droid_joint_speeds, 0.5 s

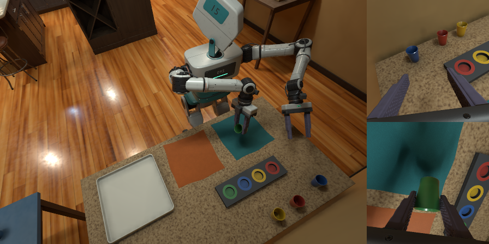R joints 125 13 -108 92 -73 84 -27, 486 -48 146, 26 -12 -96, 95 18 24, 50. L joints 114 52 -112 105 -117 42 53, 647 193 153, 77 -25 -59, -31 -95 0, 80. Torso joints 250. Base. Camera 905 -465 995, -57 14 -81, 36 93 -8

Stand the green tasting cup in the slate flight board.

[0.02, 0.00, -0.26, -0.09, -0.34, 0.08, -0.61, 0.65, 0.00, 0.00, 0.00, 0.00, 0.00, 0.00, 0.00, 0.37, 0.000, 0.000, 0.000, 0.000]
